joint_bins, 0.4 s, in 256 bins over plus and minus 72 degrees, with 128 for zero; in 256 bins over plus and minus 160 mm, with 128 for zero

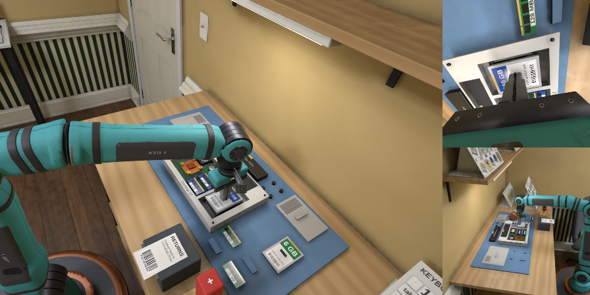R joints 32 1 98 0 81 -107, 576 -325 65, 0 0 -100, -96 26 0, 3. Base. Camera 134 -617 743, 60 44 -67, 65 -75 8

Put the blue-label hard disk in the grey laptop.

128 128 130 128 126 128 0 128 128 128
